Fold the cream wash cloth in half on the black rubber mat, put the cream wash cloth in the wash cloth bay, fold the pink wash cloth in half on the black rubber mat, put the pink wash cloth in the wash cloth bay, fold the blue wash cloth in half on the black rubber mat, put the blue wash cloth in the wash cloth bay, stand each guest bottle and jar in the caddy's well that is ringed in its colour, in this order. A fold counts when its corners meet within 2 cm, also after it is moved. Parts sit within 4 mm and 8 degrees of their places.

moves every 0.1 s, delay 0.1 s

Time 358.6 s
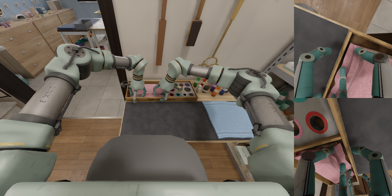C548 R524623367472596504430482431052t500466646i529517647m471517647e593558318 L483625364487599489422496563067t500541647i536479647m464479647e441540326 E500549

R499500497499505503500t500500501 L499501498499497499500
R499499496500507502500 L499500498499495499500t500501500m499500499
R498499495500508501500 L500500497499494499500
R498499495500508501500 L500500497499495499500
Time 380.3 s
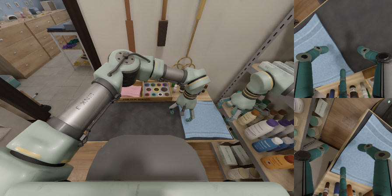C549 R619616330500600500400500499083t500451647i543525646m457525647e643546265 L551616330500600500400500499083t500549646i543475646m457475647e483539321 E500549

R499504498500501500500 L499505499
R499506498 L500506499500501500500
R499508498 L500508500
R500509498500501500500e499499504 L500509500e504507498
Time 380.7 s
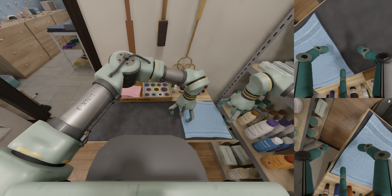C549 R619618330500600500400500500083t500451647i543525646m457525647e643547265 L551618331500600500400500500083t500549646i543475646m457475647e483541321 E500549

R500510498 L500510500500501500500e504508498
R500510499 L500510499e503511499
R500510498500501499500 L499510499500501500500e504510499
R500509498 L499510500500501500500
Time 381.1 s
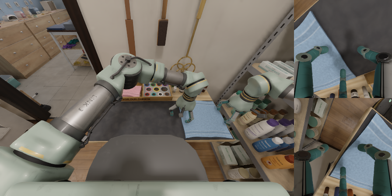C549 R619621330500600500400500500083t500451647i543525646m457525647e643546265 L551621331500600500400500501083t500549646i543475646m457475647e484542321 E500549

R500509498 L499510500
R500508498500501500500 L500509500500501500500
R500506498 L500507499
R499505498 L500505499
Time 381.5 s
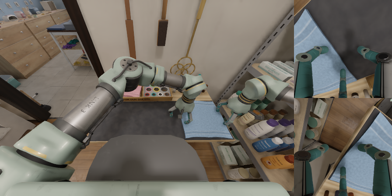C549 R620625329500600499400500501083t500451647i543525646m457525647e643547266 L551625331500600500400500502083t500549646i543475646m457475647e485545321 E500549

R499503499501501500500 L499503499501501499500
hold
Rm499500500
L499500499500500500500
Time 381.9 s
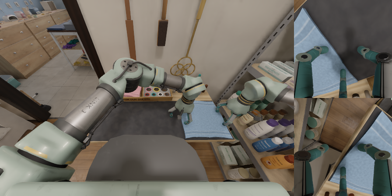C549 R620626330500600500400500502083t500451647i544525646m458525647e643548266 L552626331501600500400501502083t500549646i543475646m457475647e485545321 E500549

hold
Rm499501500
R499499499t500502500i497499500m503498500 Lt500498500i497502500m503501500
R498499499t500508499i490495499m510494499 L500500499t500492500i490506499m510505499
Rt500501500i498499500m502499500 L501500499t500499500i498501500m502501500
R497499499t500511498i485492498m515492497 Lt500489499i485508498m515508498
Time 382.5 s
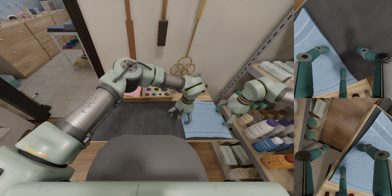C549 R620626330500600500400500502073t500455646i539522646m462522646e643548266 L552626331501600500400501502075t500545646i540477646m460478646e485546321 E500549

R497499499t500502500i498499500m501499500 L501499499t500498500i497501500m503501500
R497499499t500508499i490495499m509495499 Lt500491499i489506499m511506499
R497499499t500501501i500500501m499501501 L501499499t500500501i499500501m500500501
R497498499t500505499i493497499m507496499 L501499499t500494499i492504499m508504499
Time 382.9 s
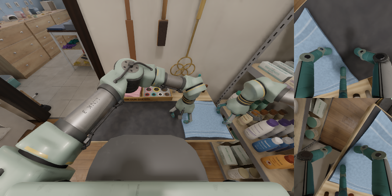C549 R619626330500600500400500502060t500461646i533519646m467519646e643548266 L553626331500600500400500502061t500538646i534481646m467481646e485546321 E500549

R497499499t500501501i499500501m501500501 L501499499t500499501i499500501m501500501
R496499499t500506499i492496499m508496499 L501499499t500494499i491504498m509504498
Rt500499501i501501501m499501501 Lt500501501i500499501m499499501
Rm498502501 Lm498498501
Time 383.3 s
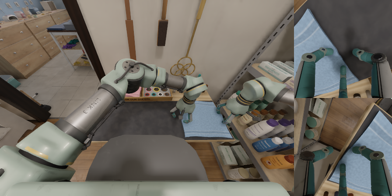C549 R618626330500600500400500502052t500465646i530516646m470516646e643548266 L553626331500600500400500502052t500535646i530483646m471484646e486546321 E500549

Ri504503501
Rt500499500i504503501m496504501 L500499499i503497501m496497501
Ri504503501 Lm496497501
Ri503503501m496504501 Li503497501m496497501
Ri503503501 Li503497501m496497501
Rt500503500i500501501m500501501 Lt500499500i501499501m499499500
R498499499t500505499i493497499m507496499 L500500499t500495499i495502499m506503499
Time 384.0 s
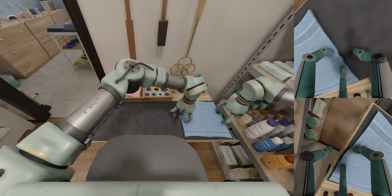C549 R618626330500600500400500502058t500463646i532518646m468519646e643548266 L553626331500600500400500502058t500537647i532482646m468482647e486546321 E500549

Rt500503500i497499500m502499500 Lt500496500i497501500m503502500
R497499499t500504499i493496498m507496498 L501500499t500494499i492504498m508504498
Rt500513497i483491494m517491494 L501500499t500487496i482510494m518510494
R497499500t500504500i497498500m504498500 L501500499t500497500i496502500m504502500
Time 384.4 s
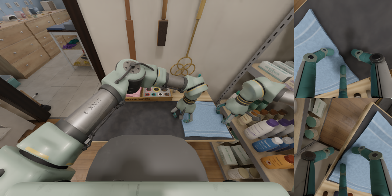C549 R618626330500600500400500502044t500470645i525514645m474515645e643548266 L554626331500600500400500502042t500529645i526486645m475486645e487546320 E500549

R497499500t500503500i496498500m504498500 L501500499t500493499i492504498m508504498
Rt500510497i489493496m512493496 L501499499t500502502i504498503m496497503
R497498499t500502501i500500502m500500502 Lt500496499i495502499m505503499
R497498499t500499502i503502502m497502502 L502499499t500500501i501499502m499499502
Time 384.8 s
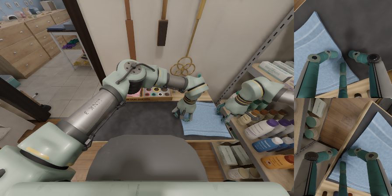C549 R617626330500600500400500502022t500479644i516509643m484509643e643548267 L554626331500600500400500502032t500525645i521489645m480488645e487546320 E500549

R497498499t500501501i497499500m503498500 Lt500496499i495502499m505503499
R497499499t500500501i501501501m499500501 L502499499t500487495i485508493m515508493
R497499499t500507497i492496497m508496497 Lt500501501i500499501m500499501
R497499499t500515494i482490491m518490491 Lt500492497i489505495m511506495
